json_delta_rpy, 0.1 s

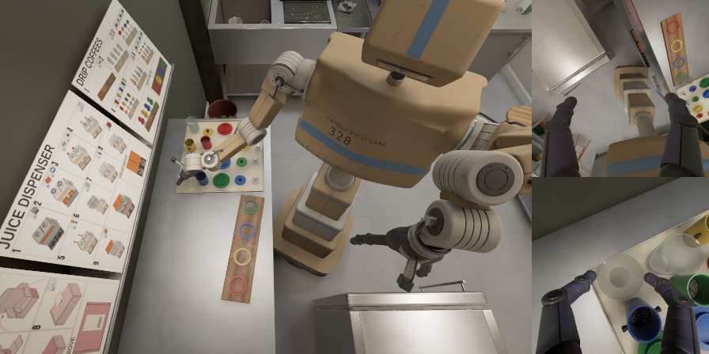R 285 -654 76, 0 -50 -87, -100 0 0, 70, tips 0 -44 146, 0 43 147. L 384 143 559, 0 0 -100, 0 -100 0, 126, tips 0 75 146, 0 -74 147. Base. Camera 601 -48 1134, -41 -22 -89, -47 88 0

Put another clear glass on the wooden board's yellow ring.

{"right": {"grip": 0.54, "thumb": {"thumb_x": 0.0, "thumb_y": 2.4, "thumb_z": 0.0}, "index": {"index_x": 0.0, "index_y": -2.7, "index_z": 0.0}}}
